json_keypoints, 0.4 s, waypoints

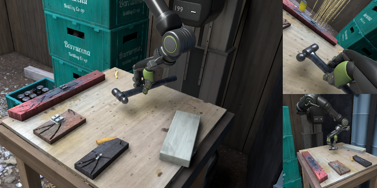R 370 7 60, 0 0 -100, -26 -96 0, 14, tips 17 36 112, 24 67 113, 7 66 114, -12 65 111, -28 62 99. Camera 979 399 464, -72 -47 -51, -58 82 7
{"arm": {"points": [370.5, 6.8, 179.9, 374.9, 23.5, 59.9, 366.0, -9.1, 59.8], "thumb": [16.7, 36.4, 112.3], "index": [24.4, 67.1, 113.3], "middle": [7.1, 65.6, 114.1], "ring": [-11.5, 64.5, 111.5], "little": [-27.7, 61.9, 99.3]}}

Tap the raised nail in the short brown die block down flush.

{"arm": {"points": [365.6, 5.3, 238.2, 378.5, 18.0, 119.2, 372.6, -1.1, 118.2], "thumb": [20.7, 65.5, 97.2], "index": [23.4, 52.6, 109.4], "middle": [6.4, 55.8, 110.7], "ring": [-11.9, 58.4, 110.1], "little": [-28.2, 65.1, 99.3]}}
